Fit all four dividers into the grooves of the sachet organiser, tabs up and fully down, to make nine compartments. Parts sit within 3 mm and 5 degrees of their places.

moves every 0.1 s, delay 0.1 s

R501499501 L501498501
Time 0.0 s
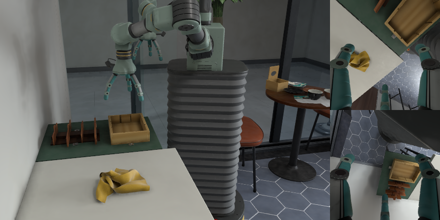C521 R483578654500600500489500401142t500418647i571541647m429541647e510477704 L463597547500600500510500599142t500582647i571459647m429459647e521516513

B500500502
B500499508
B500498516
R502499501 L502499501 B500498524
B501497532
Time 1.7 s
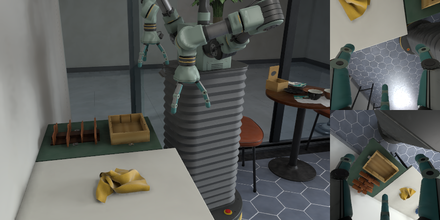C521 R489578617500600501546500411142t500418647i571541647m429541647e482477671 L531597517500600501454499589142t500582647i571459647m429459647e602516521

B501492590
B501492589
B502493587
B502492585
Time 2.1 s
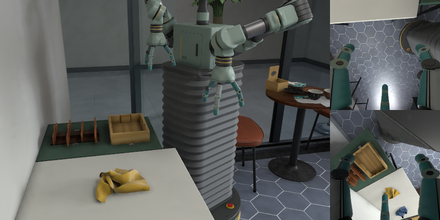C521 R496578604500600501564500423142t500418647i571541647m429541647e479477659 L559597516500600501436499576142t500582647i571459647m429459647e624516534

B501493582
B501493578
B501494573
B501494568
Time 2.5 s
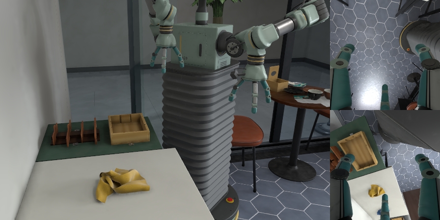C521 R508578592500600501582500442142t500418647i571541647m429541647e477477639 L592597523500600500418499557142t500582647i571459647m429459647e652516560

B501494562
B501495555
B500496548
B500496541
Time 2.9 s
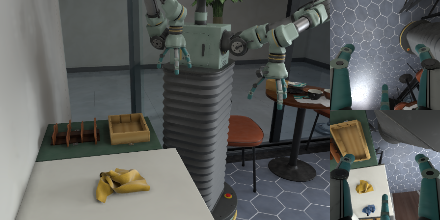C521 R517578586500600501590500457142t500418647i571541647m429541647e479477627 L611597532500600500410499543142t500582647i571459647m429459647e664516577

B500497534
B501498526
B500499517
B500499508
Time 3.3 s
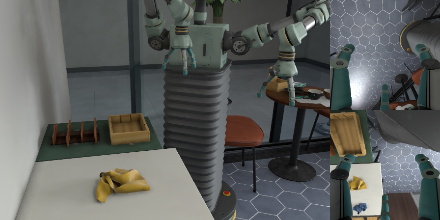C521 R523578584500600500594500465142t500418647i571541647m429541647e481477622 L621597539500600500406499534142t500582647i571459647m429459647e669516587

hold
hold
R491502501500499500500t500506500i495497500m505497500
R482506501500498500500t500512500i490494500m510494500
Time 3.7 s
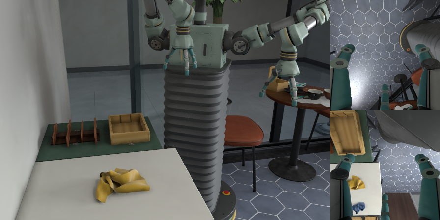C521 R523578584500600501594500466142t500418647i571541647m429541647e481477622 L622597539500600500406500534142t500582647i571459647m429459647e669516587

R469511500500497500500t500511500i490494500m510494500
R459514500500496500500t500509499i491495499m509495499
R448518500500494500500t500506500i491495500m509495500e458514498
R441521500500493500500t500505500i490495500m510495500e442523496
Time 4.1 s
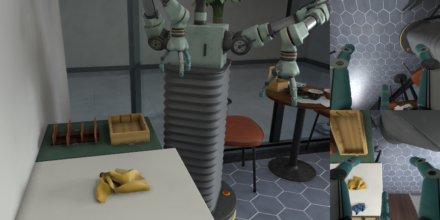C521 R514581583500600501595500469118t500432647i558533647m442533647e472479622 L622597539500600500406499534142t500582647i571459647m429459647e669516587

R436523500500493500500t500506500i490494500m510494500e428534496
R433525500500493500500t500507500i490494500m510494500e421543499
R431525499499493500500t500508500i490494500m510494500e421549505
R431526499499492501500t500508500i490494500m510494500e424554511
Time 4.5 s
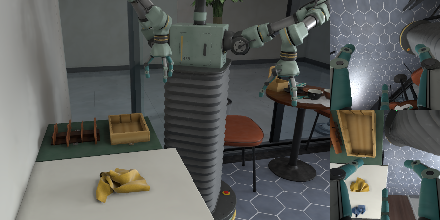C521 R494589583501600501597500477095t500440647i546527647m454527647e449491623 L622597539500600500406499534142t500582647i571459647m429459647e669516587

R431525499499492501500t500508500i490494500m510494500e429557517
R432525500500492501500t500508500i490494500m510494500e434560521
R431525499500493501500t500508500i489494500m511494500e441560525
R431525499500493501500t500511500i489494500m511494500e447560529
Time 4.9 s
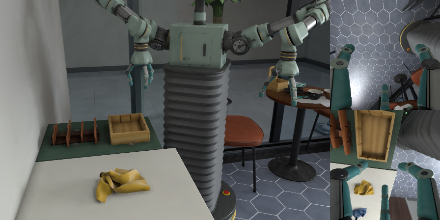C521 R473597583501600500599499485070t500450647i534520647m466520647e427509630 L622597539500600500406499534142t500582647i571459647m429459647e670516587

R431526499499493501500t500512500i489494500m511494500e455559531
R431526499499492501500t500512500i490494500m510494500e462556532
R431525499499492501500t500512500i495497500m505497500e468554532
R431525500500492501500t500513500i496498500m504498500e476547527
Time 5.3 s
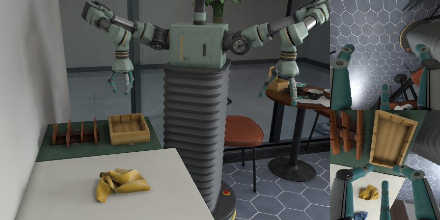C521 R452605583501600500600499494041t500464647i522513647m478513647e413527641 L622597539500600500406499534142t500582647i571459647m429459647e670516587

R431525500500493501500
R431525499500493501500t500505498i491495496m509495496
R432525499500493501500t500503500i499499500m501499500e491525515
R431525499500492501500t500505499i495497498m505497498e493524511
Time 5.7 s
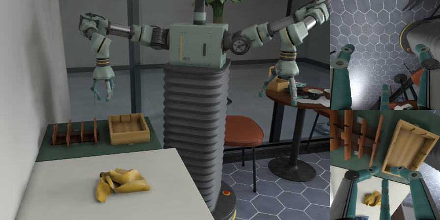C521 R430613582500600500600500501025t500476646i516510645m484510645e409537648 L622597539500600500406500534142t500582647i571459647m429459647e670516587

R432525499500492501500t500510497i491494496m509494496e495521506
R432525499499492500500t500501500i501500500m499500500
R434527499499492500500i506503502m494503502
R437529499499493501500
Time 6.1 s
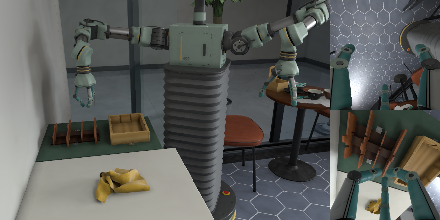C521 R409622582501600500599499510016t500481645i513507644m487507644e407544650 L622596539500600500406500534142t500582647i571459647m429459647e669516587

R446533499499493501500t500498501
R458535500500494501500
R472534500500495501500
R484530501500496501500
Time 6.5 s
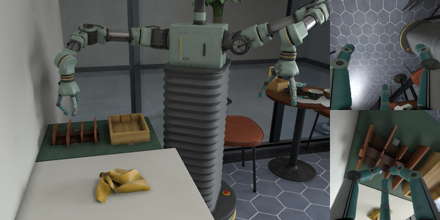C521 R392632582501600500598499517027t500478646i519511646m481511646e407550646 L622597539500600500406500534142t500582647i571459647m429459647e669516587

R493519501
R498510501
hold
hold
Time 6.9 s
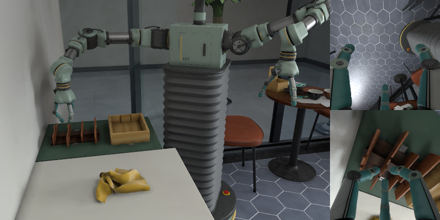C521 R389639582500600500598500520028t500478647i519511646m481511646e407553645 L622597539500600500406500534142t500582647i571459647m429459647e670516587

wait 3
R501498501
R502497501
hold
hold
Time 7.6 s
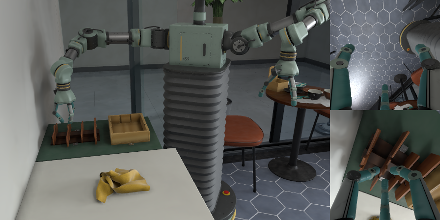C521 R389639582500600500598500520028t500478647i519511646m481511646e407552645 L622597539500600500406500534142t500582647i571459647m429459647e670516587

hold
hold
R503499499
R505500496
hold
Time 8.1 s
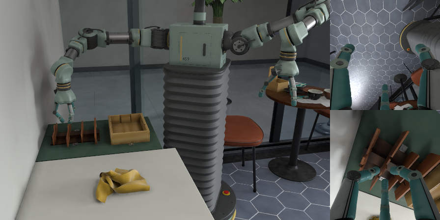C521 R390639582500600500598500520028t500478647i519511646m481511646e407552645 L622596539500600500406500534142t500582647i571459647m429459647e669516587

hold
hold
hold
hold
R501506501t500505500i496498500m504498500
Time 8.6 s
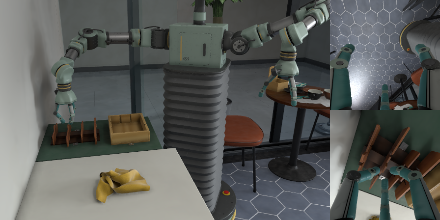C521 R390639581500600500598500520028t500478647i519511646m481511646e408553644 L622597539500600500406500534142t500582647i571459647m429459647e670516587

R501512501
R501517501t500505500i496498500m504498500
R500518501t500505500i496498500m504498500
R500514501t500505500i496498500m504498500
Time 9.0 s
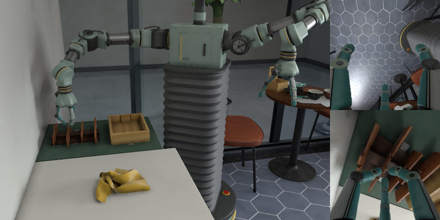C521 R390644581500600500598500520017t500484647i515508647m485508647e408555643 L622597539500600500406500534142t500582647i571459647m429459647e669516587

R501511501t500505500i496498500m504498500
Rt500505500i496498500m504498500
Rt500505500i496497500m504497500
Rt500504498i496497498m504497498
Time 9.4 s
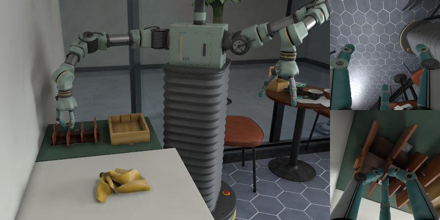C521 R390647581500600500598500520008t500489647i511507647m489507647e408556642 L622597539500600500406500534142t500582647i571459647m429459647e670516587

Rt500512493i486491491m514491491
Rt500519487i478486482m522486482
R500497501t500522486i478485482m522485482
R500490501t500522486i480485484m520485484
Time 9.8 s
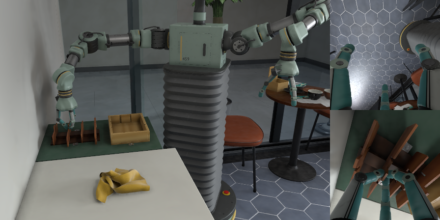C521 R390647581500600500598500520001t500490646i505505644m495505644e408557642 L622597539500600500406500534142t500582647i571459647m429459647e670516587

R501479501i481485485m519485485
R501465501
R503454502t500521487i479486483m521486483
R514450505e498474512
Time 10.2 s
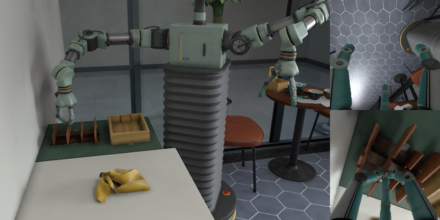C521 R390641581500600500598500520000t500490646i505505644m495505644e408554643 L622596539500600500406500534142t500582647i571459647m429459647e670516587

R529454509499500499500e497475518
R547468513e497481521
R560481516498500499500e497488520
R567492518e497496518
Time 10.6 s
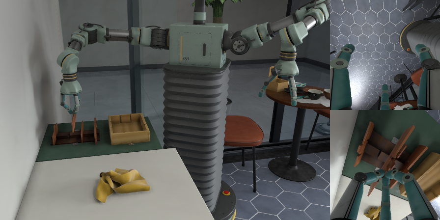C521 R402627583500600499598500520000t500490646i505506644m495506644e407546651 L622597539500600500406500534142t500582647i571459647m429459647e670516587

R570496519498500499500e498499513
R571497519e499500506
R572498519498500499500e500499501
R572498519
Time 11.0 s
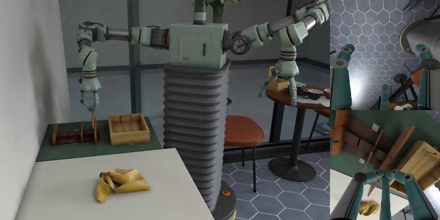C521 R424626588500600497598500520000t500490646i505506644m495506644e406545655 L622597539500600500406500534142t500582647i571459647m429459647e669516587

R572498519498499499500
R572498519
R571498519498500499500
R567498518
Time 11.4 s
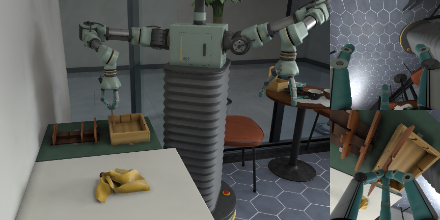C521 R447626593500600495598501521000t500490646i505506644m495506644e407545650 L622597539500600500406500534142t500582647i571459647m429459647e669516587

R561500517e509500464
R547506513499500499500e508503468
R533512510e506505474
R518514506
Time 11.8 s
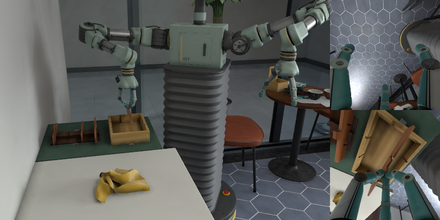C521 R462627597500600494598501520000t500490646i505506644m495506644e409545642 L622597539500600500406500534142t500582647i571459647m429459647e669516587

R508511504
hold
hold
R500500501
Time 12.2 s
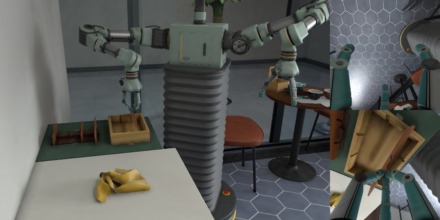C521 R465631598501600494598500520000t500490646i505506644m495506644e410548638 L622597539500600500406500534142t500582647i571459647m429459647e669516587

hold
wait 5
R499497502
R499494501
R500493500499501501500
